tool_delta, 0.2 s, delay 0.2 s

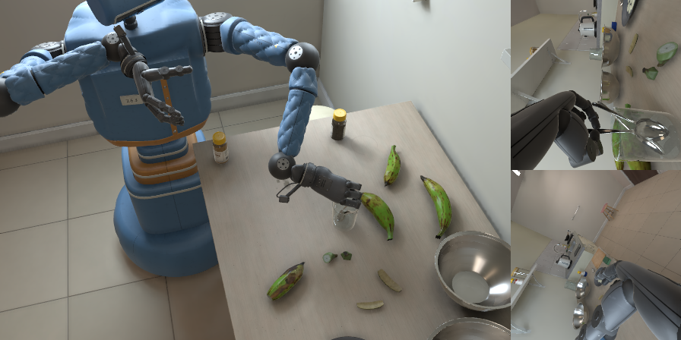R -203 803 937, 98 3 -20, -19 42 -89, 96, tips 17 -13 122, 29 106 124, 6 107 125, -18 107 121. L 226 1124 870, 78 57 26, -52 35 78, 0, tips 17 -36 108, 24 -52 109, 6 -45 65, -13 -42 58. Camera 1236, -3 76 65, 100 4 0

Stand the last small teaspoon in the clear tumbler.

R500500500500500500500 L501500501500500500512t501510500i501486500m500501509r500502508
